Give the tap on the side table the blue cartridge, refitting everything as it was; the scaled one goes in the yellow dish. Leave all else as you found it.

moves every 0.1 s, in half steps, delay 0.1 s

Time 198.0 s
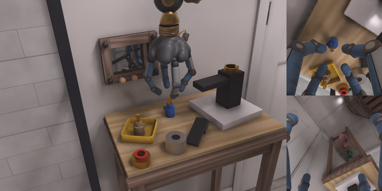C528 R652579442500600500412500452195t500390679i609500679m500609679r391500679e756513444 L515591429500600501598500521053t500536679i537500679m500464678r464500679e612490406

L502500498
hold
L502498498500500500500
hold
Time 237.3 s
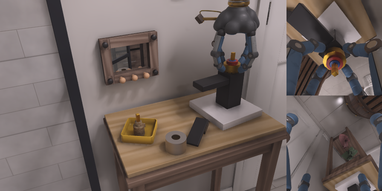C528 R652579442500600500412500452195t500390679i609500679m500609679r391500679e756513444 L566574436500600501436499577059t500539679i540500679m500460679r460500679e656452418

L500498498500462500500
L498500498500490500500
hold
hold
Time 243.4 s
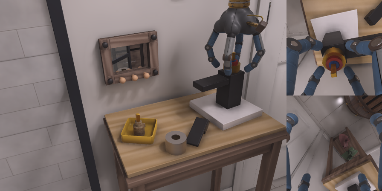C528 R652579442500600500412500452195t500390679i609500679m500609679r391500679e756513444 L566574436499600500449500414078t500548679i548499679m500451679r451500679e660506389

Li501501500
L500498498
L500492498
L499470496
L493444493
L479422479e486476526
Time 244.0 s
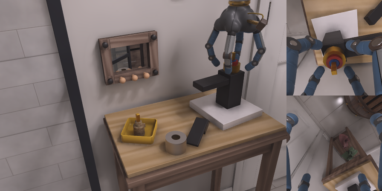C528 R652579442500600500412500452195t500390679i609500679m500609679r391500679e756513444 L566570436499600500449500414078t500548679i549500679m500451679r451500679e660505391

L460416458e473476531
L436440436e457480532
L419478418e446478535
L412510412e436494521
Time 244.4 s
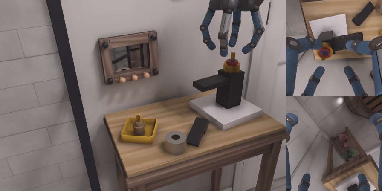C528 R652579442500600500412500452195t500390679i609500679m500609679r391500679e756513444 L556555426499600501449500414078t500548679i549500679m500451679r451500679e653500397

L414532413e427518502
L416550413498498500500e427530487
L421560420e428532482
L424568422e432532478
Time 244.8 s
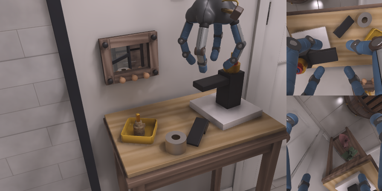C528 R652579442500600500412500452195t500390679i609500679m500609679r391500679e756513444 L537564408501600500450500414078t500549679i549500679m500451679r451500679e638505396

L430576427e435532474
L435586434e440532469
L442592441e446532466
L456594453
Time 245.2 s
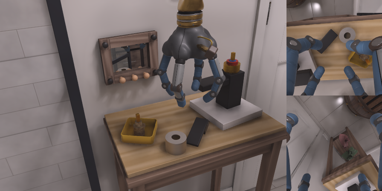C528 R652579442500600500412500452195t500390679i609500679m500609679r391500679e756513444 L522582393501600500450500414078t500549679i549500679m500451679r451500679e624512389

L470588467e468536457
L484570482e481528467
L495546493
L500522500
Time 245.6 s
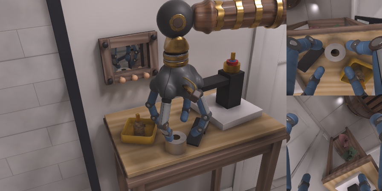C528 R652579442500600500412500452195t500390679i609500679m500609679r391500679e756513444 L515599386501600500450500413077t500549679i549500679m500451679r451500679e618518383

hold
hold
hold
hold
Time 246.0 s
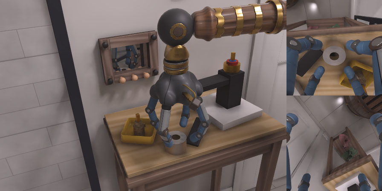C528 R652579442500600500412500452195t500390679i609500679m500609679r391500679e756513444 L515601387500600500450500413078t500549679i549500679m500451679r451500679e619518382

hold
hold
L504498501
hold
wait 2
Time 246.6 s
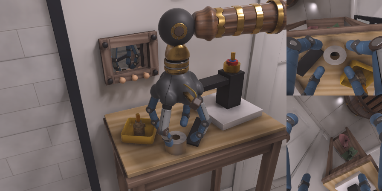C528 R652579442500600500412500452195t500390679i609500679m500609679r391500679e756513444 L516601387500600500450500413078t500549679i549500679m500451679r451500679e619518382

L498508498500508500500t500496500i495500500m500505500r505500500
L498516500500516500500
L498520502500516500500t500496500i495500500m500505500r505500500
L498520502500510500500t500496500i495500500m500505500r505500500
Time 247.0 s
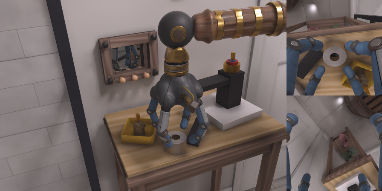C528 R652579442500600500412500452195t500390679i609500679m500609679r391500679e756513444 L515603387500600500443500418070t500545678i545500679m500455679r455500679e618520380

L500520498t500496500i495500500m500505500r505500500
L500516498502502500500t500496500i495500500m500505500r505500500
L500510498t500496500i495500500m500505500r505500500
L500502498t500496500i495500500m500505500r505500500
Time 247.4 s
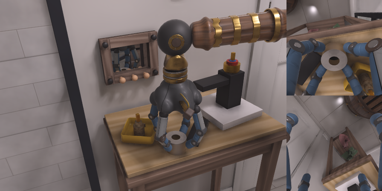C528 R652579442500600500412500452195t500390679i609500679m500609679r391500679e756513444 L515608387500600500440500420060t500540678i539500679m500461679r461500679e617521378

Lt500496501i498500500m500500499r501500500
Lt500501500i498500499m500502499r502500499
Lt500492496i485500494m500516494r515500494
Lt500483491i473500487m500529487r528500486
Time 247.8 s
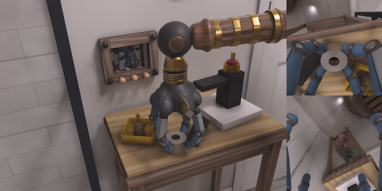C528 R652579442500600500412500452195t500390679i609500679m500609679r391500679e756513444 L515608387500600500441500420055t500538678i537500679m500463679r463500679e617521378

Lt500476488i465499481m500535481r536500480
Lt500477489m500534482r535499482
L502494498i466499482r534500482e499492508
L504472501500496500500e502488516
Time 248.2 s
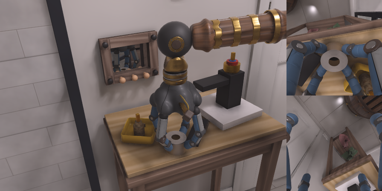C528 R652579442500600500412500452195t500390679i609500679m500609679r391500679e756513444 L515607387500600500440500420053t500536678i536501678m500464678r464500678e618520379

L509446507500490500500e511484522
L525420522500482500500e527476534
L545404541500476500500e542466544
L557404553498472500500e552458548
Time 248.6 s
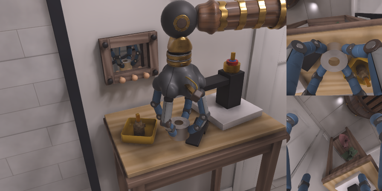C528 R652579442500600500412500452195t500390679i609500679m500609679r391500679e756513444 L520592392500600501451501413053t500536678i536501678m500464678r464500678e625516386

L564410558498470498500e556454548
L570416563500470498500e558452547
L571420567500472498500e560450543
L573422567498472498500e561446541
